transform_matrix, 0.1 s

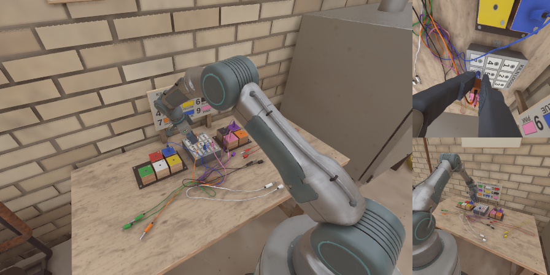R 697 4 150, -3 -40 -92, 98 -18 4, 12. Base. Camera 45 324 760, 66 -40 -64, -54 -84 -3
matrix: 0.182 0.983 -0.033 0.697 0.901 -0.180 -0.395 0.004 -0.394 0.042 -0.918 0.150; gripper: 0.012
base: 0.000 0.000 0.000

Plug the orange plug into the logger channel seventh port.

matrix: 0.181 0.983 -0.034 0.696 0.901 -0.180 -0.395 0.005 -0.395 0.041 -0.918 0.131; gripper: 0.000
